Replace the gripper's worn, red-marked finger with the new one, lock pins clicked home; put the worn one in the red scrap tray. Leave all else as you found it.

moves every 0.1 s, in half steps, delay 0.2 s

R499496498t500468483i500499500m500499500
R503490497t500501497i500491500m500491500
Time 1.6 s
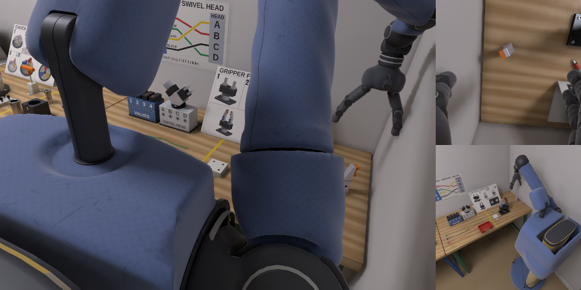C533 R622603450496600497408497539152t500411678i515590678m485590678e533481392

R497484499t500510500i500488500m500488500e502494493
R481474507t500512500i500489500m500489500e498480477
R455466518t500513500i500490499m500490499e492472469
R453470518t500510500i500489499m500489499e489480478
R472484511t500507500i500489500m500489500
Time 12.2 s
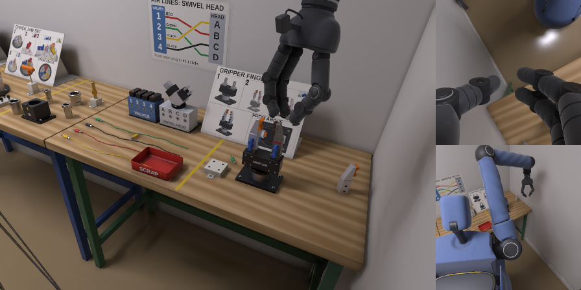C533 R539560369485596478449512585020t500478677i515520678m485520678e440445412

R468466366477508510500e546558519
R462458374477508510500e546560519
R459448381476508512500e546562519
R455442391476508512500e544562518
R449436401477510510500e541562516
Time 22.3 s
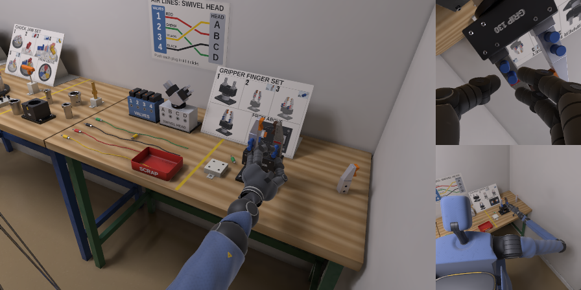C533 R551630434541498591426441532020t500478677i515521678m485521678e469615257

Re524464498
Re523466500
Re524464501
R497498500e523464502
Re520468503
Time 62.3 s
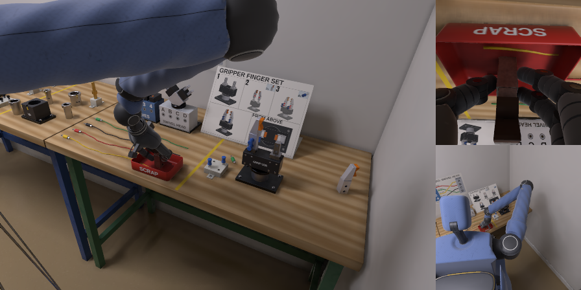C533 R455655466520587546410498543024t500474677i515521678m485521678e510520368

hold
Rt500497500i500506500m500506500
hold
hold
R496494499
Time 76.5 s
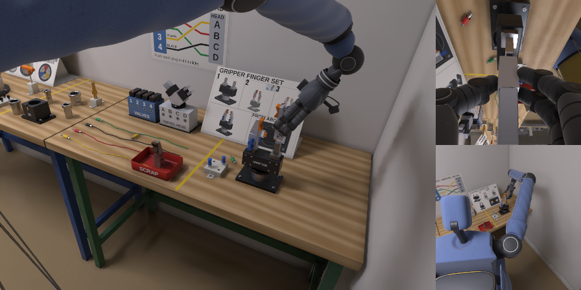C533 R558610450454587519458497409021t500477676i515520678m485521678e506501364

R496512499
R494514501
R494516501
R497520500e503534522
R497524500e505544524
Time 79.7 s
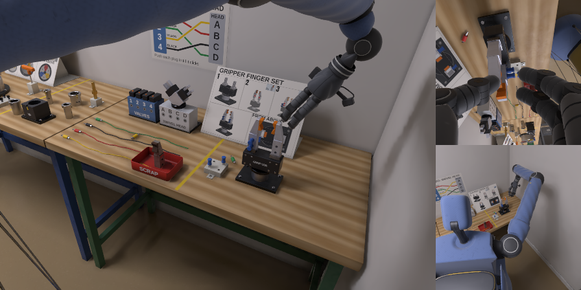C533 R561596438460589523435490425020t500479675i515522677m485521677e508497348

R444464475490536500500t500494503i500503502m500504502
R440468477490534503500e496500422
R436476482489534502500e491490436
R434484488489536502500e492496444
R434492498490536500500
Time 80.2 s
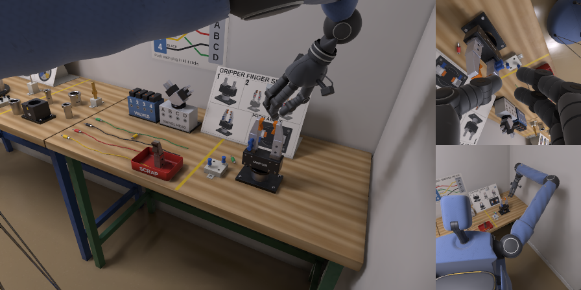C533 R548588431469591526414485452018t500479676i515520678m485520678e508496320

R434502505490534500500
R438514513490534503500
R443522522490536503500
R448530529490536500500
R455534533490536500500
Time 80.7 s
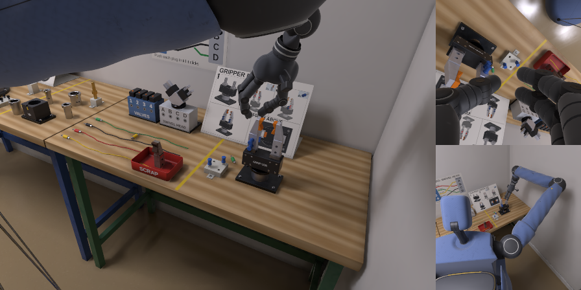C533 R531589431478594526403481485020t500478677i515520678m485520678e507497308

R461540535490536500500e510518530
R467542537490534500500e510514540
R471544538490534500500e511518546
R475546539490536500500e511522548
R477546540490536500500
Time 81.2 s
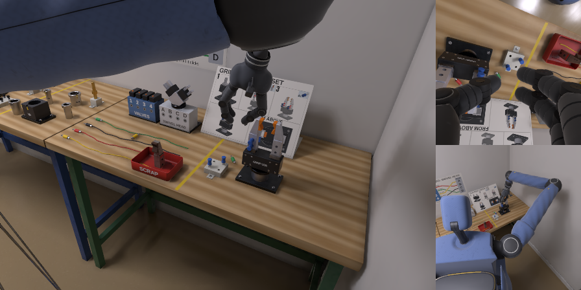C533 R521600440486596523404482519020t500478677i515520678m485521678e509501314

R480548540490536500500
R483548540491536498500
R485550539491536498500
R488550539490536500500
R489552537488534499500e503524570
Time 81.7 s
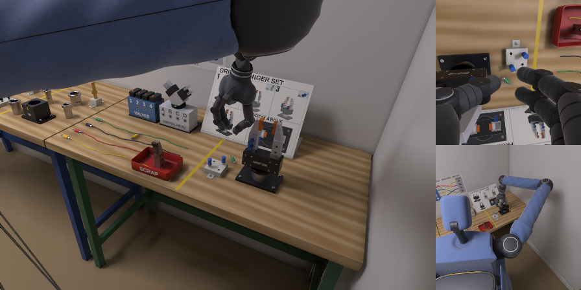C533 R517614451493598517416485552020t500478677i515520678m485521678e512507329

R492554537488534499500e500524573
R493552535491536498500
R495554534491536498500
R496556529490534497500
R496556525491530498500
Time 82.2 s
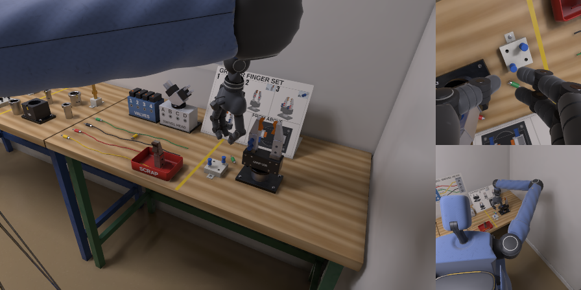C533 R516629461497600508438492578020t500478677i515520678m485521678e512514347

R498552519494524498500
R497542510496514499500e498530529
R496526505e499516514
R497512500
hold
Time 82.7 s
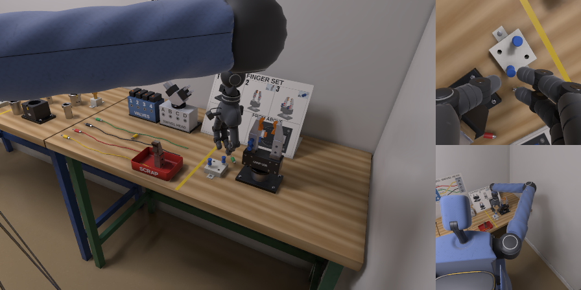C533 R516643466498600502456497590020t500478677i515520678m485521678e512523361

hold
hold
R497502500
R497510500
R497524498501500498500
R497532498
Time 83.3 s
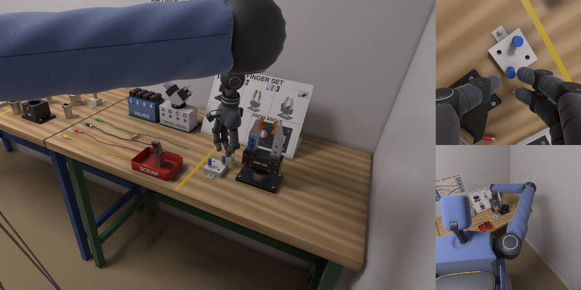C533 R516645466499600502456497590020t500478677i515520678m485521678e512524361

R496532499
R494526501
R496516502
R497508500
hold
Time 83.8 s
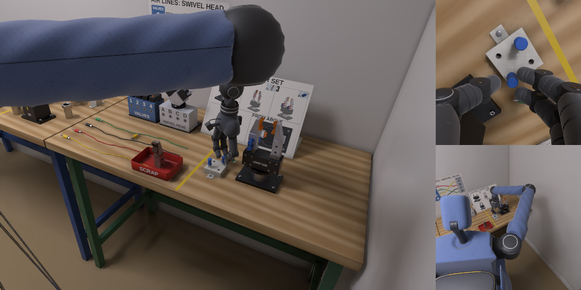C533 R516653465499600503456497590020t500478677i515520678m485521678e512529362

hold
hold
R497498500
Rt500505500i500496500m500495500
Ri500495500
Rt500505500i500495500m500494500
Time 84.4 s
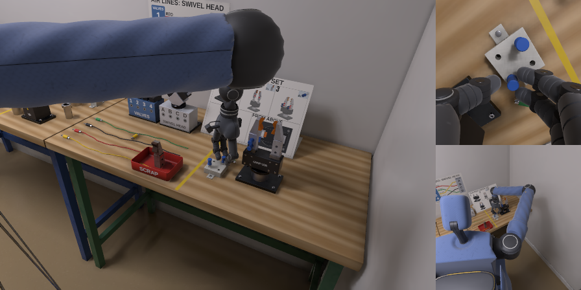C533 R516654465499600503456497590019t500478677i515520678m485521678e512530362

Rt500505500i500495500m500494500
Rt500505500i500495500m500494500
Rt500505500i500494500m500494500
Rt500505500i500494500m500494500
Rt500500499i500494500
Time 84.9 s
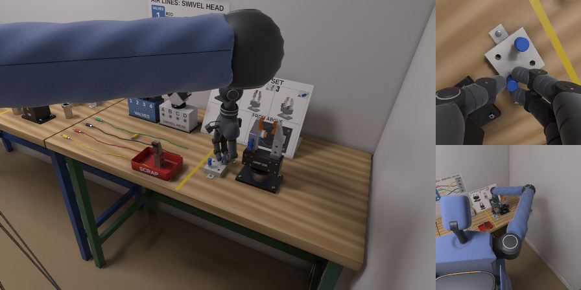C533 R516654465499600503456497590004t500486677i515513678m485512679e512530362

Rt500503498i500498498m500497498
Rt500506497i500496497m500496497
Rt500510496i500496497m500495497
hold
Rt500506498
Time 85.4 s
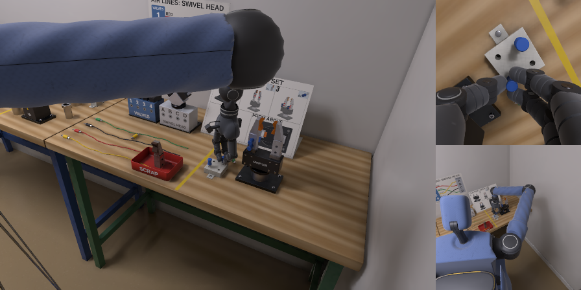C533 R516654465499600503456497590000t500488676i515510678m485509678e512530362

Rt500504499i500497499m500497499
hold
hold
R497494500t500504498
R497488500
R496478499
